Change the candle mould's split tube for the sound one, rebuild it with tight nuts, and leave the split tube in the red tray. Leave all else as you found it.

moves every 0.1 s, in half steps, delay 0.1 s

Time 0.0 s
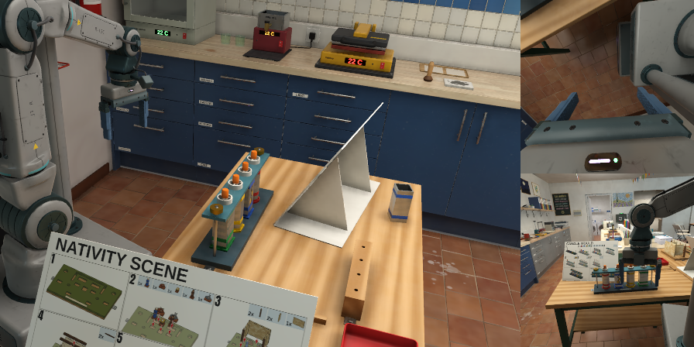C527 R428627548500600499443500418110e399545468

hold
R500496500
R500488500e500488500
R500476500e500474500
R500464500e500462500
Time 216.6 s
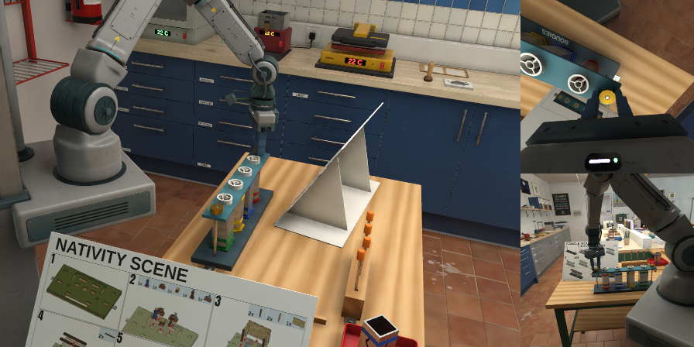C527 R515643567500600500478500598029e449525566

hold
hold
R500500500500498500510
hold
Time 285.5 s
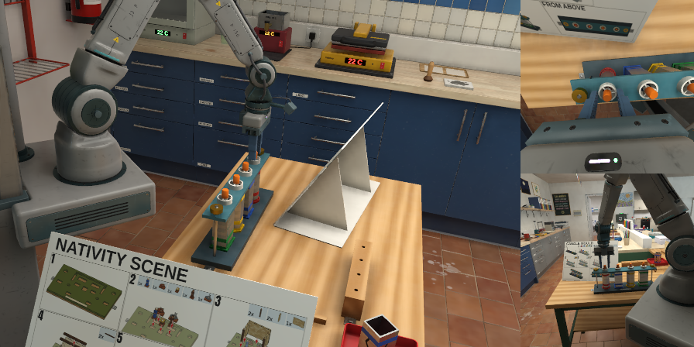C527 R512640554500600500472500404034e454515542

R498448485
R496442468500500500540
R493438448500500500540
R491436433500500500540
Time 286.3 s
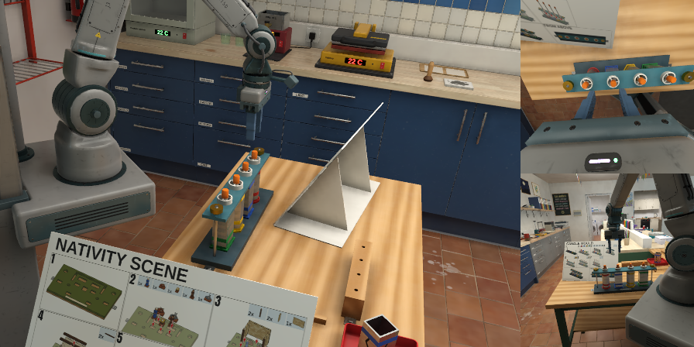C527 R509616535500600500472500404072e437505525

R493458448
R495472465
R498486483
R502496494
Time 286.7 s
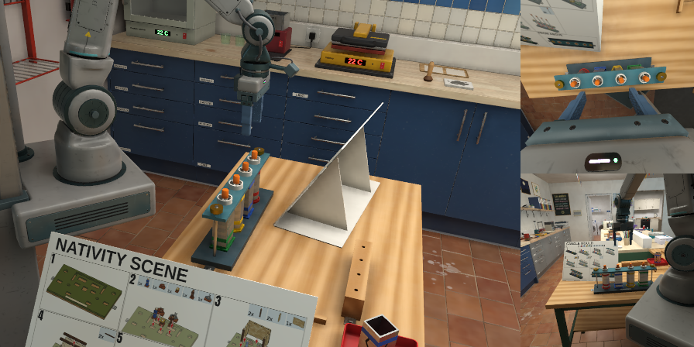C527 R508608525501600500473500404080e432503520

hold
hold
hold
hold
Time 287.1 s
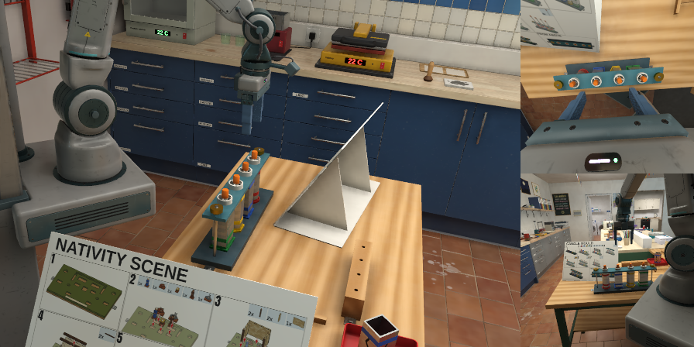C527 R508608525500600500472500404080e433503520

hold
hold
hold
hold
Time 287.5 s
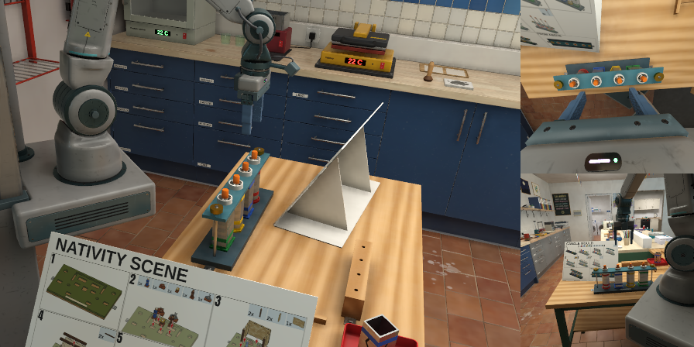C527 R508608525500600500472500404080e433503520

hold
hold
hold
hold
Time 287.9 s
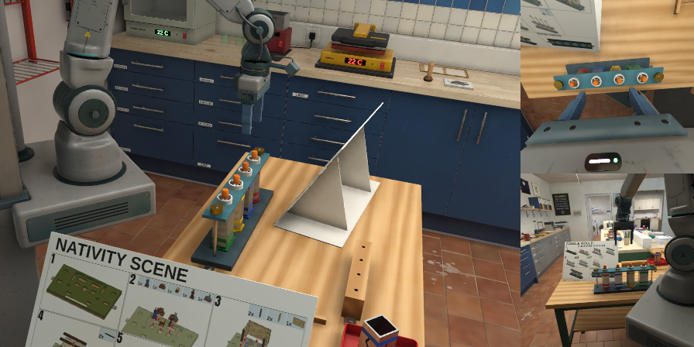C527 R508608525500600500472500404080e433503520

done
